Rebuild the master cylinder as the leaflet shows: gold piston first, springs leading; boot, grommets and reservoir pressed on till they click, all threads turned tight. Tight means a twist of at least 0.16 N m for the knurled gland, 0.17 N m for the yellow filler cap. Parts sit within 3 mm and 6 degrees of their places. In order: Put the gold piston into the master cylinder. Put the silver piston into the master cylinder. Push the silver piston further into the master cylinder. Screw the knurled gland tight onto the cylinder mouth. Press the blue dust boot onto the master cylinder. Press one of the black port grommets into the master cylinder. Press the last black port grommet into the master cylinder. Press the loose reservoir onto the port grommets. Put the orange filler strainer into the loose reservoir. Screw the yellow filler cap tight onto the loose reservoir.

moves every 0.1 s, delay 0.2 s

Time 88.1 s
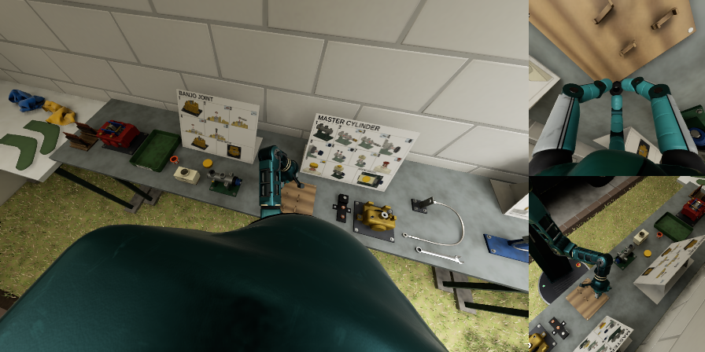C561 R515682343501599511401503486017t500483652i515508652m485509652e500644270

R450471501513482500500
R448475502509481500500
R445481503504480499500
R444485504499480498500
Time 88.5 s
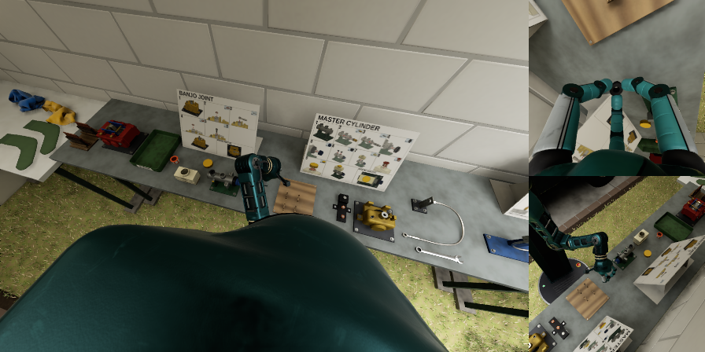C561 R495669344498595531408510463017t500483652i515508652m485509652e496645263

R443491504494480497500
R442497505488480495500
R445502504485481494500
R452504505484483494500
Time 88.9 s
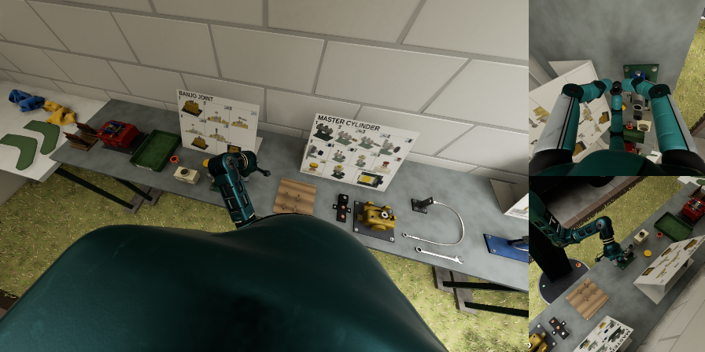C561 R473664345493596528421512440017t500483652i515508652m485509652e489643268

R463505503486486495500
R474503502490490496500
R485502500494494498500
R494500500
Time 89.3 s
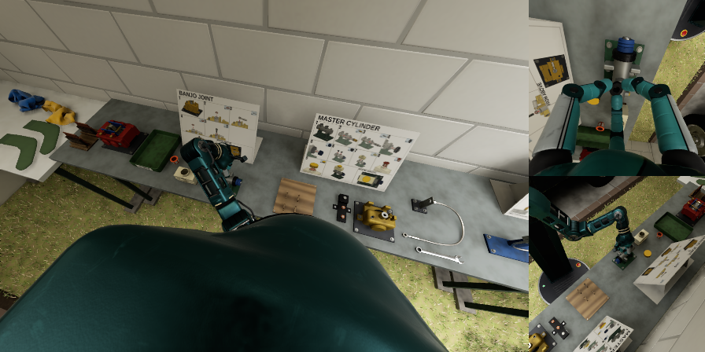C561 R453665346498600505439503421017t500483652i515508652m485509652e477636280

hold
hold
Ri496497498m504496498
R500504500i496497498m504496498
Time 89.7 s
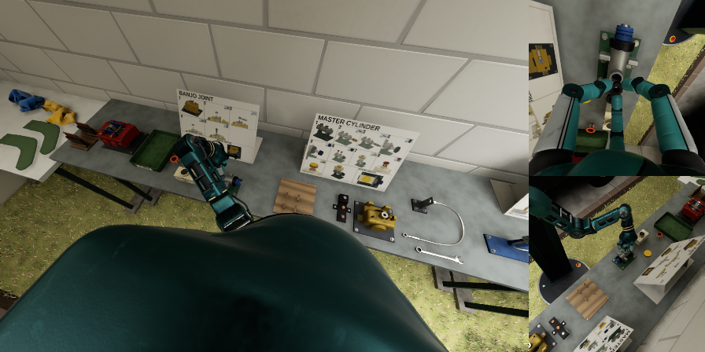C561 R449666346500600500443500418017t500483652i515508652m485509652e474633282

R500510500i496497498m504496498
R500513500i496497498m504496498
R500512500i496497498m504496498
R500511500i496497498m504496498
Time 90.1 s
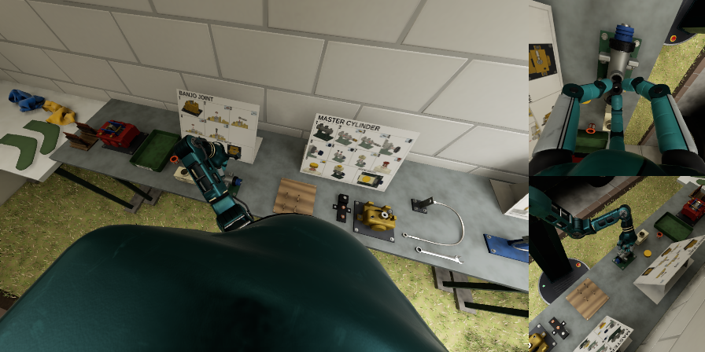C561 R449668346500600500443500418017t500483652i515508652m485509652e475634282

R500510500i495496497m505496497
R500508500i495496497m505496497
Ri495496497m505495497
Rt500506497i495496497m505495497
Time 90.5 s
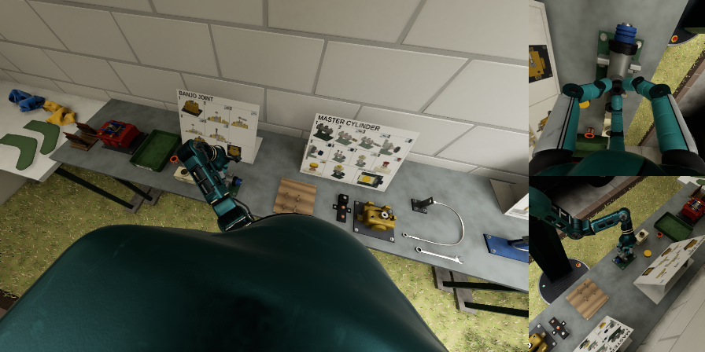C561 R449673346500600500443500418019t500483653i515509652m484509652e475635281

Ri495496497m505495497
Ri495496497m505495497
Rt500503499i497498499m502498499
Rt500500501i499500500m501500500
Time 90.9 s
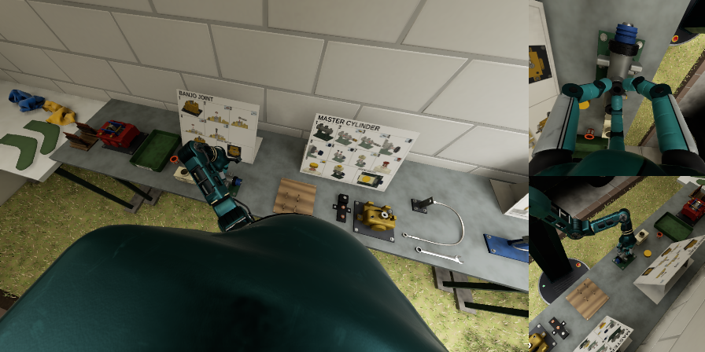C561 R449673347500600500443500418020t500482652i516509652m484509652e475635281

Rt500499500i501500500m499500500
Rt500499500i501501500m499501500
Rt500498500i502501500m498501500
Rt500497500i502501500m498501500
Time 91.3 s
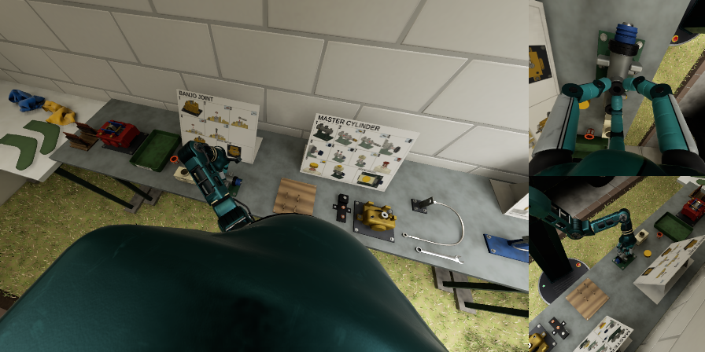C561 R449673347500600500443500418022t500481653i517510653m483510653e475635281

hold
hold
hold
hold
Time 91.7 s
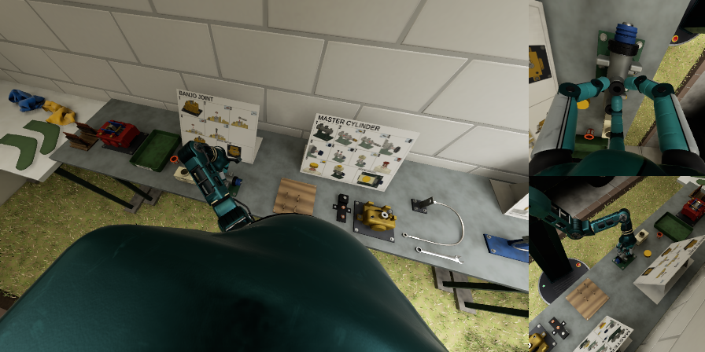C561 R449673347500600500443500418028t500478653i519511653m481511653e476635281

R500496500t500500499
R500490500
R500488500
hold
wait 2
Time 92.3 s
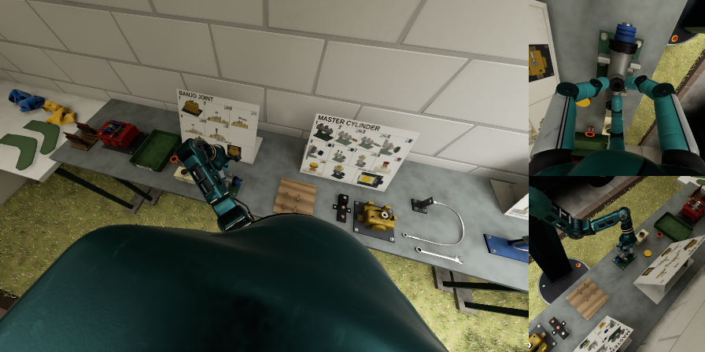C561 R449670347500600500443500418028t500478652i519511653m481511653e475634281

Rt500504500i496497500m505497500
hold
Rt500504500i495497500m505497500
Rt500504501i495497500m505497500
Rt500504501i495497500m505497500
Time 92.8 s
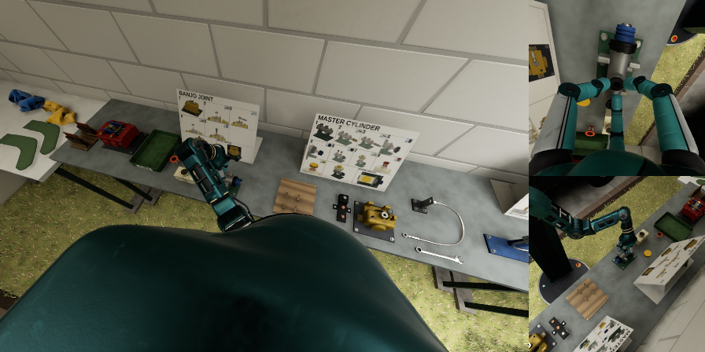C561 R449670346500600500443500418020t500481652i516509653m485509653e475634281

Rt500505500i495497500m505497500
Rt500506499i495497499m505497499
Rt500506499i495497499m505497499
Rt500505500i495497500m505497500
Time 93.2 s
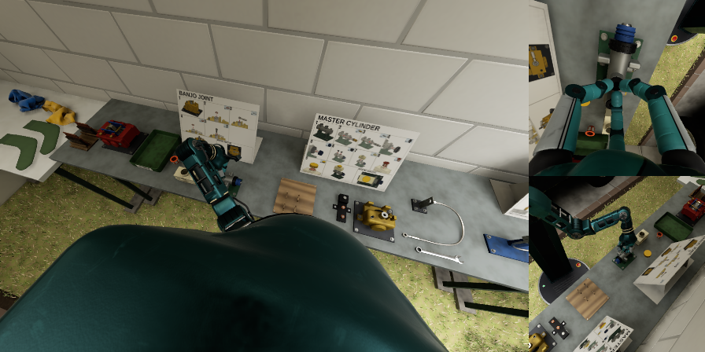C561 R449670346500600500443500418008t500487653i510506653m490506653e475634281

Rt500504500
R500501500t500505500
R500503500t500505498i493496496m507496496
R500505500t500505498m508496496
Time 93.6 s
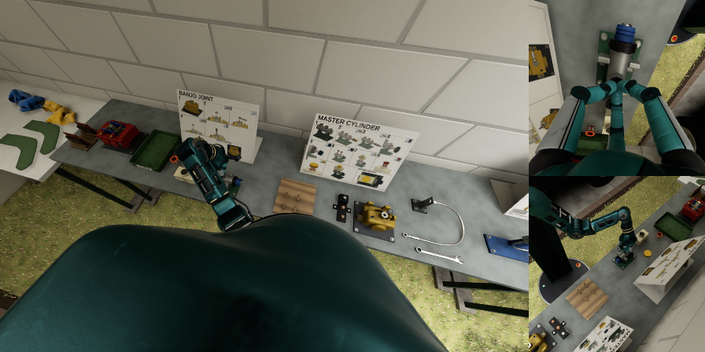C561 R449670346500600500443500418000t500491653i507504654m493504654e475634281

R501506500t500505497i492496496
R501508500m507496496
R501510500
R501513500
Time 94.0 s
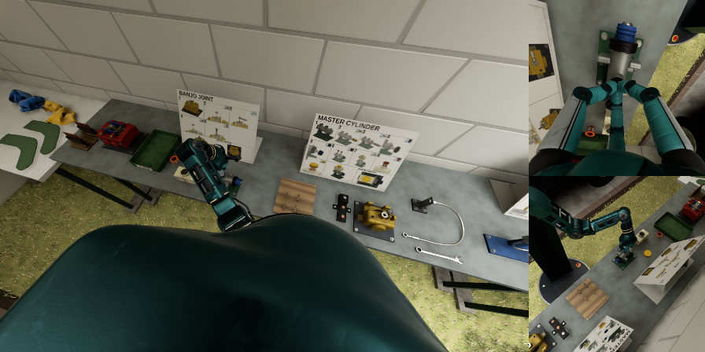C561 R449671347500600501443500418000t500492653i507504653m494504654e475634282

R501515500
R499501502500500500500t500510495i487493492m513493492
R500501501t500519489i475486482m525486482
Rt500527481i466481470m534480470
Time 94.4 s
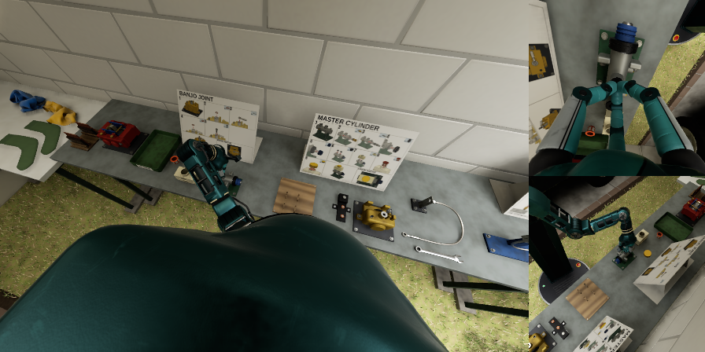C561 R448671348499600501443500418000t500492653i506504653m494504653e475634282

Rm533481470
Rt500526482
hold
R501500500499500499500
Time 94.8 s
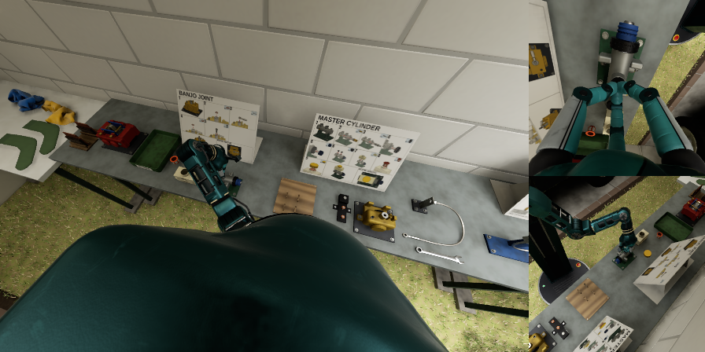C561 R449671347499600501443500418000t500494652i505503653m495503653e475634281

R501493499t500516488i477486479m524486479
R501483499t500493497i500500494m500500494
R501475498505500502500t500474500i522513499m478513499
R501472498510500505500i526515501m473515501
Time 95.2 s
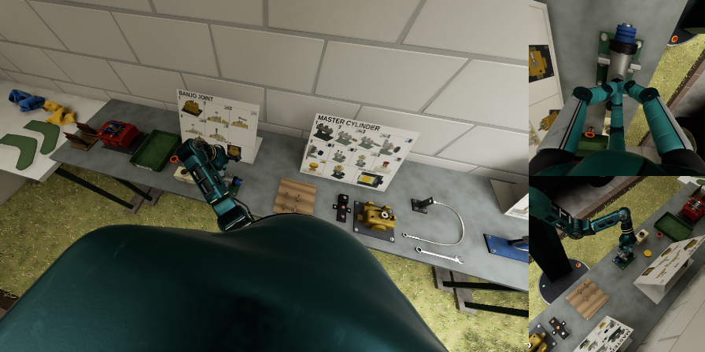C561 R449669346500600500443500418000t500493651i506503652m495503652e475634281

R501476498511500506500t500479502m477513503
R501482499509500505500m489506501
R501491500506500503500
Ri501500500
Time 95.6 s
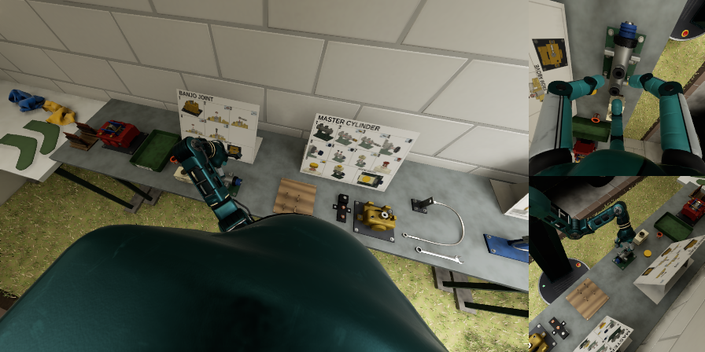C561 R449659346493599513443507418052t500466652i530517652m470517652e477636278

hold
hold
Rt500501500i499499500m501499500
B500500497
